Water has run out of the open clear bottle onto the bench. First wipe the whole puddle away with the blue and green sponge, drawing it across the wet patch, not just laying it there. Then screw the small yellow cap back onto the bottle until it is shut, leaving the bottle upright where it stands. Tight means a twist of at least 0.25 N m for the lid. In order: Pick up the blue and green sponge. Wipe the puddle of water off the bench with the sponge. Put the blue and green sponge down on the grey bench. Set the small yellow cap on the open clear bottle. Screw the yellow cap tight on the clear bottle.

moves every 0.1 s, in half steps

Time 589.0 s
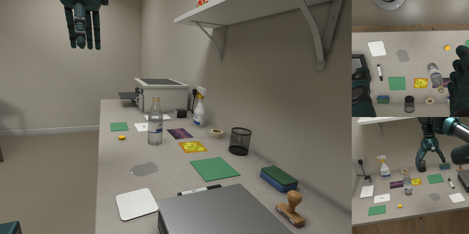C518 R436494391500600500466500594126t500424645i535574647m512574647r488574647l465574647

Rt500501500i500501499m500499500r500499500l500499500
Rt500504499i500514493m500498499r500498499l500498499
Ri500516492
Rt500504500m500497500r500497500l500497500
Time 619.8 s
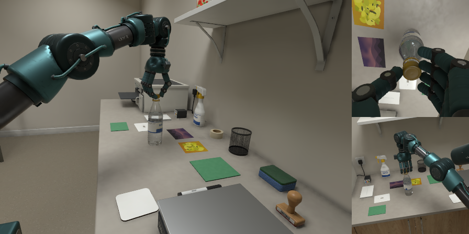C518 R483536445501600501411501455025t500479644i535519646m512521646r488522646l465520646

R500506500
R500506500
R500508500
R500506500
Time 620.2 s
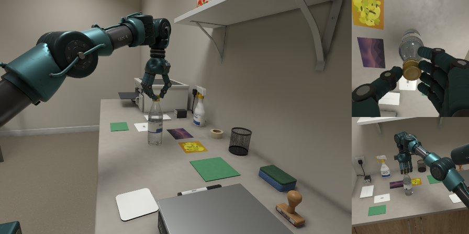C518 R483537445501600501411501455024t500479644i535519646m512520646r488522646l465520646

R500500500
hold
hold
hold
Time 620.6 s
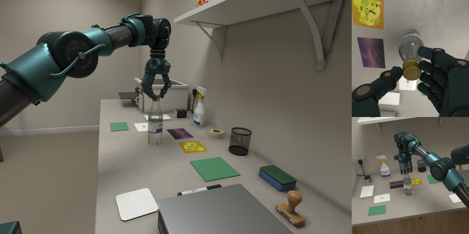C518 R483537445501600501411501455024t500478644i535519646m512520646r488522646l465520646

hold
hold
Rt500504499r500496499
R500500500497498501500t500502500m500499500r500498500
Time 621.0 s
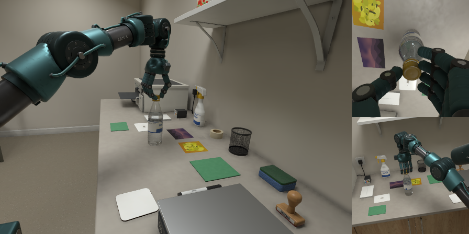C518 R483537445501600501411501455024t500478644i535519646m512520646r488522646l465520646

Rt500499500m500501500r500501500
R501504503i500501500l500501500
R500504500t500499500m500501500r500501500
R500510500t500499500i500502500m500501500r500501500l500502500
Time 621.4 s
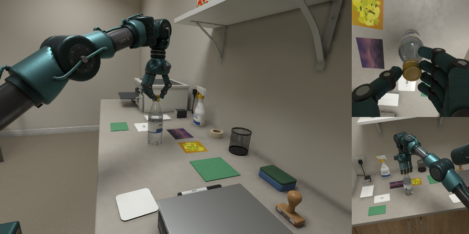C518 R483538445500600500411500454027t500477644i535519646m512522646r488523646l465520646

R498514499t500498500i500503500m500502500r500502500l500503500
R498522499t500493500i500506500m500505500r500505500l500506500
R496530499t500490500i500510501m500509500r500509500l500510501
R498536499t500488500i500512501m500511500r500511500l500512501
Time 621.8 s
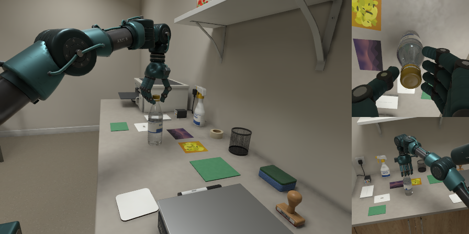C518 R483543445500600500411500454039t500471644i535527646m512528646r488529647l465528646

R498540499t500487500i500513501m500512500r500512500l500513501
R500540500t500486500i500513500m500512500r500512500l500513500
R500538500t500486500i500513500m500512500r500512500l500512500
R502538501t500486500i500513500m500512500r500512500l500512500
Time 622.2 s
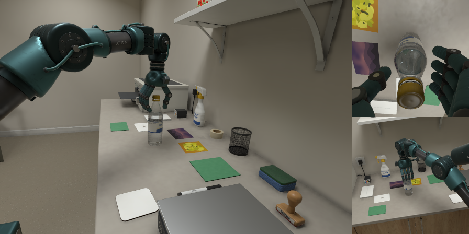C518 R483550444500600500411500454067t500458644i535542647m512542647r488544647l465543647

R500540500t500486500i500512500m500512500r500512500l500512500
R500540500t500486500i500512500m500512500r500511500l500512500
R498534499r500507500l500508500
R500526500r500503500
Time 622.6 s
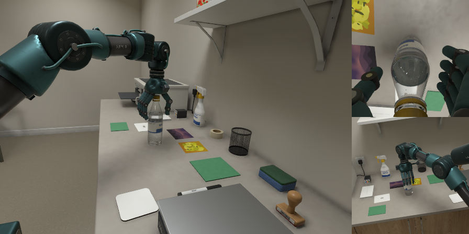C518 R483557444500600500411500454092t500445645i535555647m512555647r488555647l465555647

R500518500500502500500
R500512500
hold
hold
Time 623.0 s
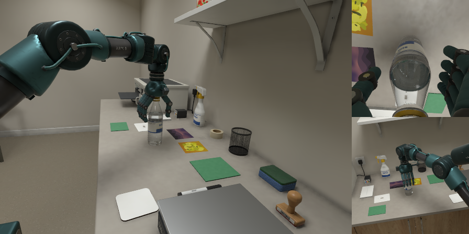C518 R483559444500600500411500455094t500443645i535556647m512555647r488555647l465556647

hold
R500504500
R500510500
R500514500
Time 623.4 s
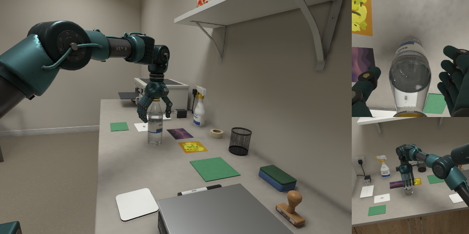C518 R483560444500600500411500455094t500443645i535556647m512555647r488555647l465556647

R500516500
R500520500498512499500
R501526498498534499500
R500530500500556500500
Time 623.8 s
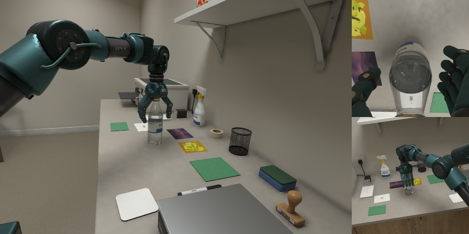C518 R483560444501600500407501463095t500443645i535556647m512555647r488555647l465556647

R500536500499570502500
R500540500499578502500
R501544498497582501500
R501546498497580501500
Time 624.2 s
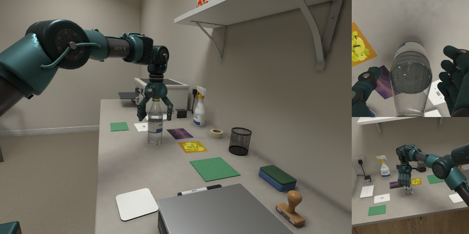C518 R483561444501600500402501518095t500443645i535556647m512555647r488555647l465556647

R501546498499580502500
R501546498499580502500
R501546498499580502500
R500546500499580502500
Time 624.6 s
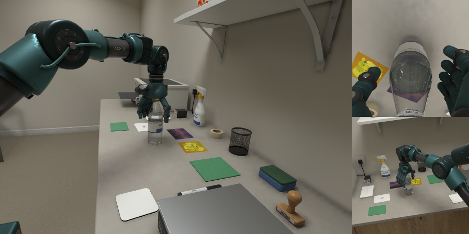C518 R483561445501600500423501564095t500443645i535556647m512555647r488555647l465556647

R503548499499580502500
R503548499499582502500
R503548499499580502500
R503546499499580502500
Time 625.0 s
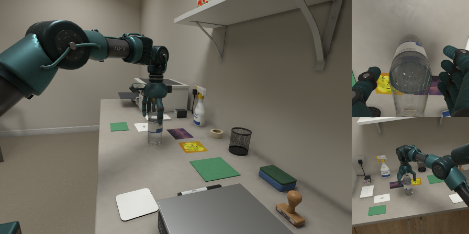C518 R483561445501600500460500592095t500443645i535556647m512555647r488555647l465556647

R503548497499582502500
R503548497499582502500
R503546497499580502500
R503548499499580502500
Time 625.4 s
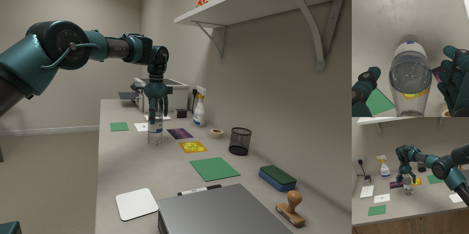C518 R483561445501600500519500598095t500443645i535556647m512555647r488555647l465556647

R503548497499582502500
R501548496499580502500
R501546496499580502500
R503546497499580502500
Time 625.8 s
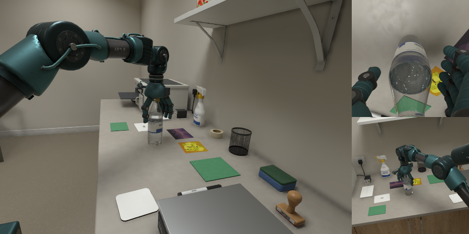C518 R483561445501600500566500575095t500443645i535556647m512555647r488555647l465556647

R503548497500582500500
R501548496500582500500
R501548498500580500500
R503546497499580502500
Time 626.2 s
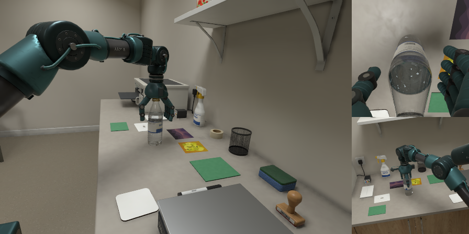C518 R483561445501600500595499531095t500443645i535556647m512555647r488555647l465556647

R501546498499580502500
R501548496499582502500
R501548498500582500500
R501546498500580500500
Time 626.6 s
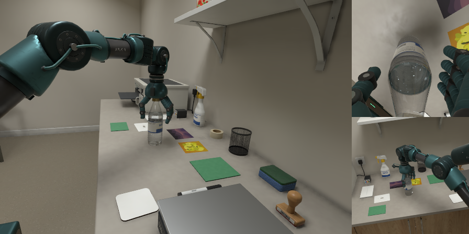C518 R483561445501600500598499479095t500443645i535556647m512555647r488555647l465556647

R501546498500580500500
R501548498499574502500
R501546498499560502500
R501548498500548500500
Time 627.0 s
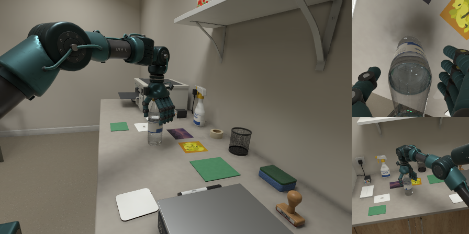C518 R483561445500600500579500438095t500443645i535556647m512555647r488555647l465556647

R499546497500542500500
R499548497500542500500
R501548498499542502500
R501546498500544500500
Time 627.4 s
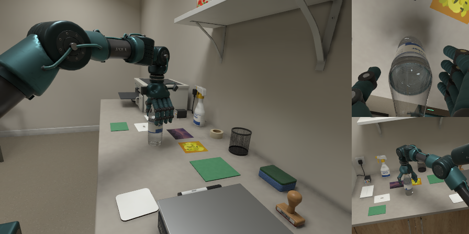C518 R483561444500600500562500421095t500443645i535556647m512555647r488555647l465556647

R498546499500544500500
R497548501498538499500
R497548501497528501500
R497548501497520501500
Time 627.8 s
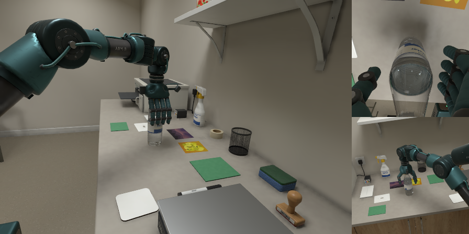C518 R483561444501600501540501409095t500443645i535556647m512555647r488555647l465556647

R499548502497516501500
R499548502496516501500
R499548502496516501500
R499548502496516501500
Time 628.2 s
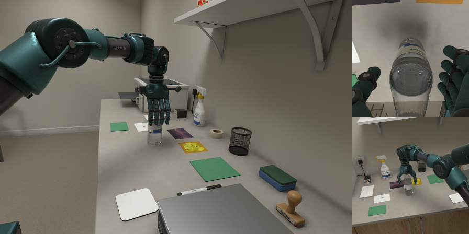C518 R483561444501600502532501405095t500443645i535556647m512555647r488555647l465556647

R499548502496516501500
R499548502495516502500
R500548500495516502500
R502548501497516501500
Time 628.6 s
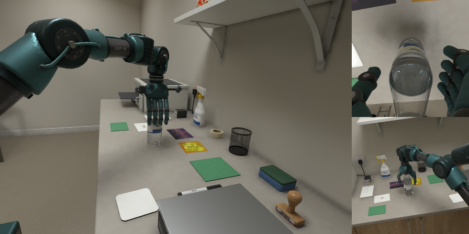C518 R483561444501600501523501403095t500443645i535556647m512555647r488555647l465556647

R501502503500498500500
hold
R500504500
hold
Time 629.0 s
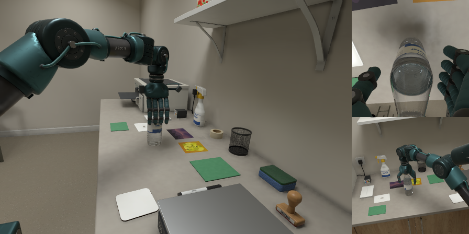C518 R483561445501600502526501403095t500443645i535556647m512555647r488555647l465556647

hold
R500504500
R500496500t500497500i500503500m500503500r500503500l500503500
R500476500497500501500t500493500i500506500m500507500r500507500l500506500
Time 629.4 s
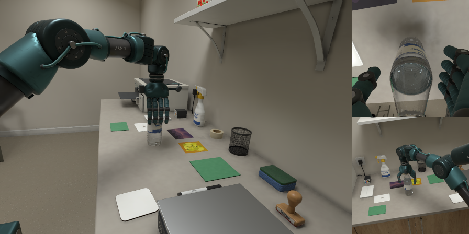C518 R483560444501600501525501403097t500442645i535557647m512557647r488557647l465557647

R500448500500500500500t500490500i500509500m500509500r500510500l500509500
R500422500508500494500t500488500i500511500m500511500r500511500l500511500
R499404497514500490500t500489500i500511500m500511500r500509500l500509500
R499392497517500489500t500492501i500509500m500507501r500507500l500508500
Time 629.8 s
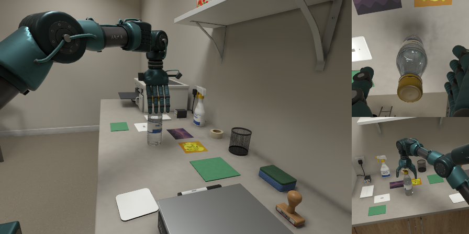C518 R483545444504600506525505403122t500430645i535571647m512571647r488570647l465570647

R496390494517500489500m500505500r500505500l500506500
R490390486517500487500t500495500i500502500
R480402472514500490500t500497499
R468422457
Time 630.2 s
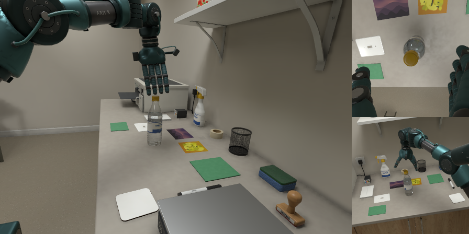C518 R481525441511598517526513404126t500425645i535574647m512574647r488574647l465575647

R464444445
R463458449
R471470456
R479480469
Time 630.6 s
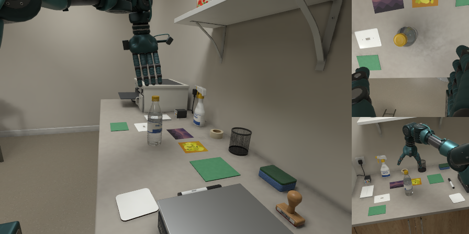C518 R474517432512598517526513404126t500424644i535574647m512574647r488574647l465575647

R484486480
hold
R497498497
hold
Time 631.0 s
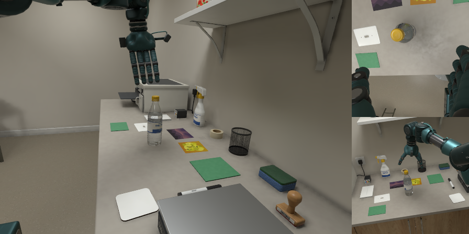C518 R473516430511598517526513404126t500424644i535574647m512574647r488574647l465575647

hold
hold
hold
hold
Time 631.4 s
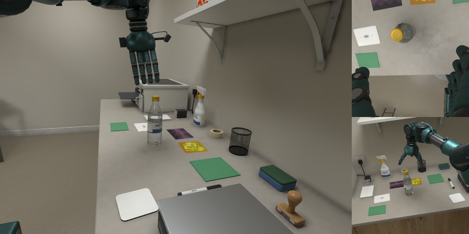C518 R473516430511598517526513404126t500424644i535574647m512574647r488574647l465575647

hold
hold
hold
hold
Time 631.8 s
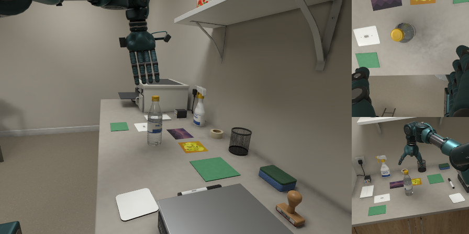C518 R473516430511598517526513404126t500424644i535574647m512574647r488574647l465575647

hold
hold
hold
hold
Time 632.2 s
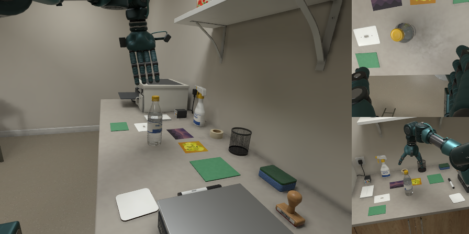C518 R473516430511598517526513404126t500424644i535574647m512574647r488574647l465575647

done
